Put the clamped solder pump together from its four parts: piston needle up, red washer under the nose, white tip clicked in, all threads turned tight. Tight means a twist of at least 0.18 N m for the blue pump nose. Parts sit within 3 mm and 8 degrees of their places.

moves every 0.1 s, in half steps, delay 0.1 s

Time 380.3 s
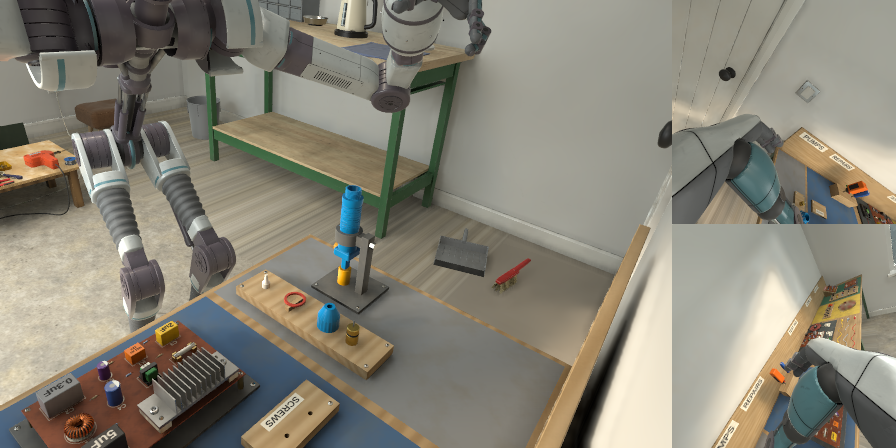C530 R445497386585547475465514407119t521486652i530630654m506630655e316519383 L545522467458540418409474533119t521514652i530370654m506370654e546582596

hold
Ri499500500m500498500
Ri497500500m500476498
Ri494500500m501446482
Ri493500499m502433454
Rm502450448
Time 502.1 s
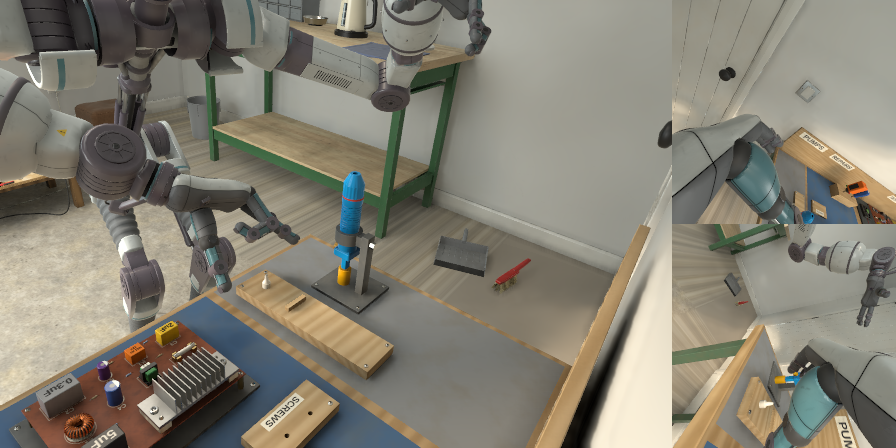C530 R478606402561570463564483574083t522488652i522627653m509555593e328524379 L545522467458540418409474533119t521514652i530370654m506370654e546581596

Rt500511500i500489500
Rt500511500i500489500
Rt499510500i499490500
Rt499510500i499489500
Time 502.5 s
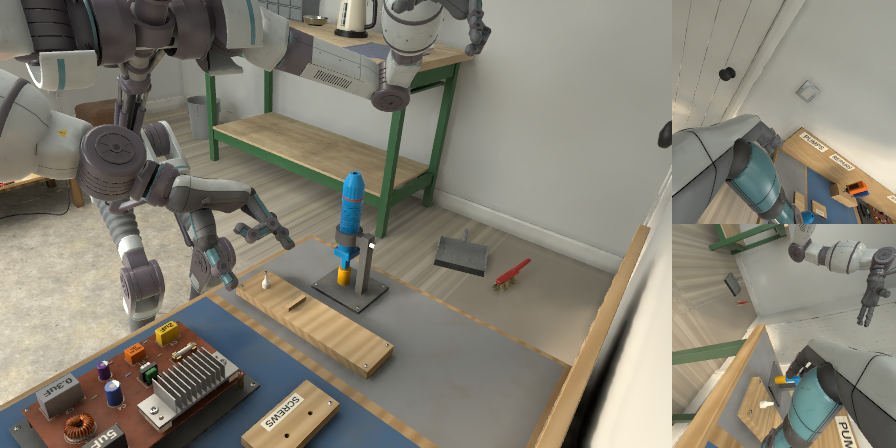C530 R478607402561570463564483574064t522500653i522613655m509555593e328525379 L545522467458540419409474533119t521514652i530370654m506370654e546581596

Rt500511500i500489500
Rt500511500i500489500
Rt500510500i501489500
Rt500510500i501489500
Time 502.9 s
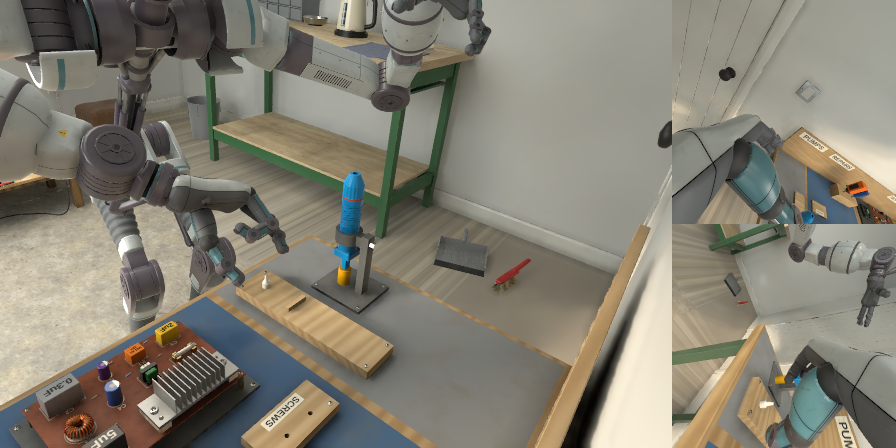C530 R478606402561570463564483574044t521512653i521600655m509555593e328525379 L545522467458540418409474533119t521514652i530370654m506370654e546581596

Rt500509500i501489500
Rt500509500i501489500
Rt500510500i501489500
Rt500510500i501495500
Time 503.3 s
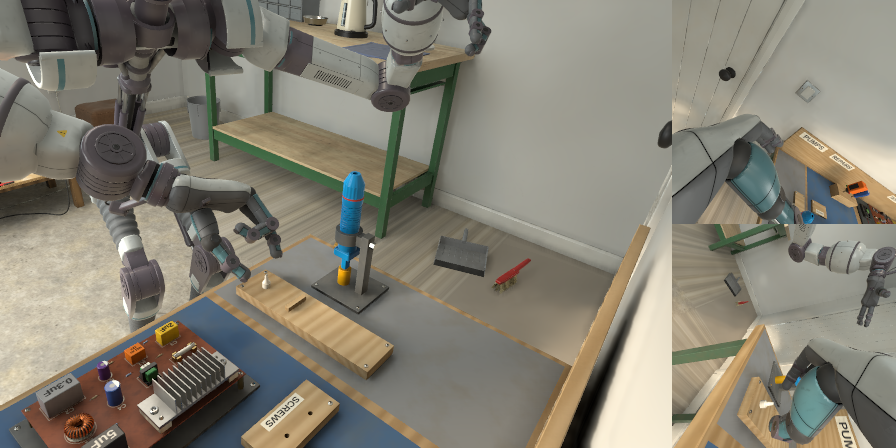C530 R478606402561570463564483574026t521524653i522587655m509555593e328525379 L545522467458540418409474533119t521514652i530370654m506370654e546581596

Rt500510500i501495500
Rt500501500
Rt501512497i502484496m500500498
Rt500501500i500499500m499500500
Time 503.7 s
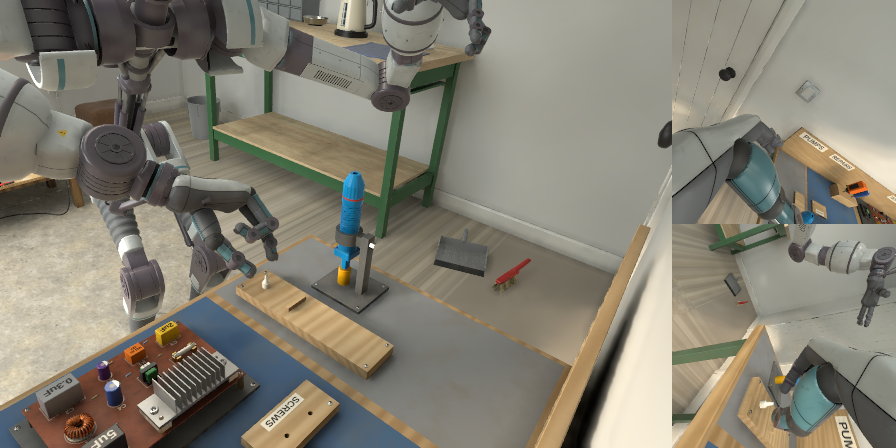C530 R478606402561570463564483574012t521534654i524579655m509555593e328525379 L545522467458540418409474533119t521514652i530370654m506370654e546581596

Rt500504500i500501500m500500501
Rt500504499i500499500m500500501
Rt502522493i503479492m500500497
Rt500500501i500502501m500499500
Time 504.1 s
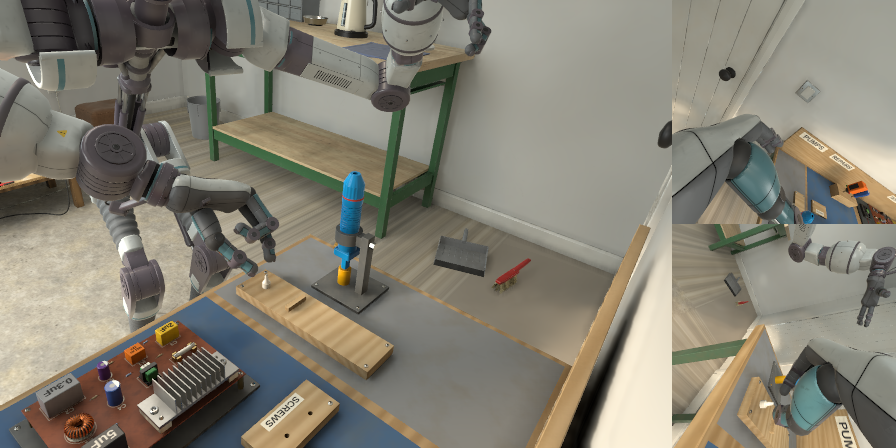C530 R478606402561570463564483574006t522538653i524575654m509555593e328525379 L545522467458540418409474533119t521514652i530370654m506370654e546581596

Rt499494502m500500501
R501502498t499491503i498512504
R501504498i499505501
R502504499
